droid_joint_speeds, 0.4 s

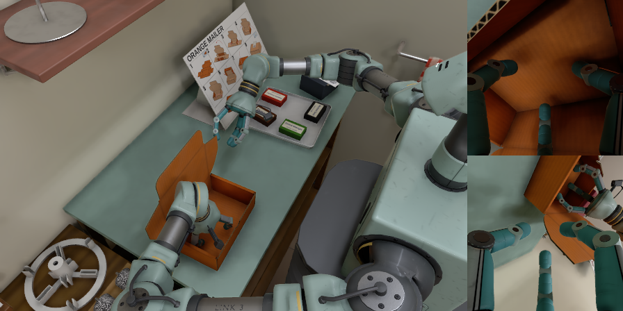R joints 61 49 -66 85 -83 77 88, 525 -164 143, -1 79 -61, -3 61 79, 43, tips 0 -29 146, 26 15 147, -25 15 147. L joints 73 31 -96 105 -127 77 145, 451 61 28, 2 -26 -97, -2 97 -26, 77, tips 0 46 146, 41 -23 147, -40 -24 147. Torso joints 407. Base. Camera 137 451 933, 33 -55 -76, -86 -51 -1

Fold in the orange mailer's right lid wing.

[-0.15, 0.17, 0.07, 0.61, -0.11, -0.40, 0.55, 0.70, 0.000, 0.000, 0.000, 0.000, 0.000, 0.000, 0.000, 0.000, 0.000, 0.00, 0.00, 0.00, 0.01, -0.01, 0.01, 0.01, 0.40, 0.000, -0.001, 0.003, 0.000, 0.000, 0.000, 0.000, 0.000, 0.000, 0.000, 0.000, 0.000, 0.000]
